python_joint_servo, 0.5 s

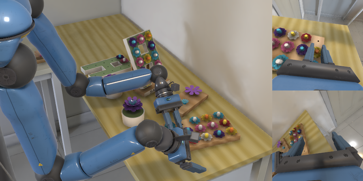R joints 9 0 122 18 -76 -170, 568 -229 129, 74 18 -65, -11 -92 -38, 94. L joints -7 16 87 50 -85 110, 558 -11 58, 13 -78 -61, -99 -17 0, 25. Torso joints 685. Base. Camera 252 -1011 922, 13 82 -55, 98 -17 -2
right.servo_j([0.165, 0.007, 2.126, 0.312, -1.326, -2.967])
right.gripper.move(0.094)
left.servo_j([-0.114, 0.274, 1.517, 0.874, -1.489, 1.919])
left.gripper.move(0.025)
torso.move(0.685)
base.move(0.000, 0.000, 0.000)

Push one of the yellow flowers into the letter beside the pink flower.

left.servo_j([-0.117, 0.276, 1.503, 0.866, -1.483, 1.912])
left.gripper.move(0.008)
